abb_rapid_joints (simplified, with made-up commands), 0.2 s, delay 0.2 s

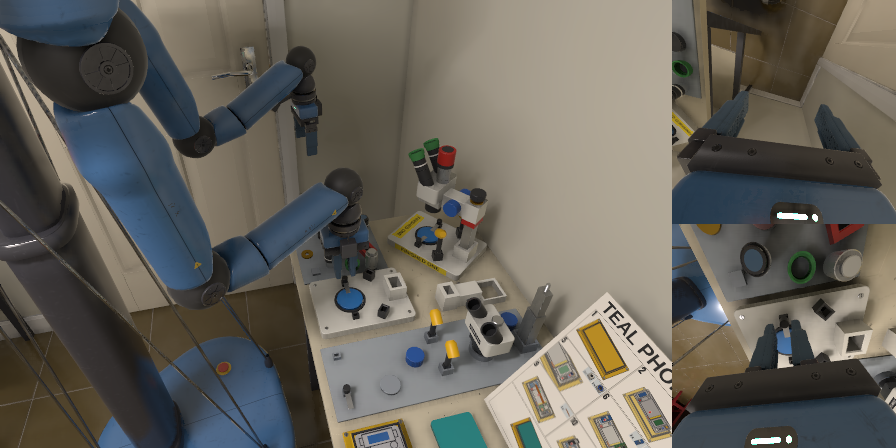R joints -23 1 99 -1 -100 120, 412 -80 70, 0 -3 -100, 99 -12 0, 22. L joints 18 9 106 0 -115 -18, 457 335 162, 0 0 -100, 0 100 0, 94. Torso joints 726. Base. Camera 160 -731 801, 26 72 -65, 94 -35 -1
T_ROB_R: MoveAbsJ [-23.1,0.7,98.7,-1.4,-100.1,119.9], v10, fine, tool0;
T_ROB_R: g_MoveTo 22.3;
T_ROB_L: MoveAbsJ [17.5,8.7,105.9,0.0,-114.5,-17.5], v10, fine, tool0;
T_ROB_L: g_MoveTo 94.0;
Set_torso [726.3];
Set_base [0.0,0.0,0.0];

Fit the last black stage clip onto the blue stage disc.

T_ROB_R: MoveAbsJ [-14.0,-5.4,111.7,-0.7,-106.5,110.9], v300, fine, tool0;
T_ROB_R: g_MoveTo 27.3;
Set_base [0.0,0.1,0.0];
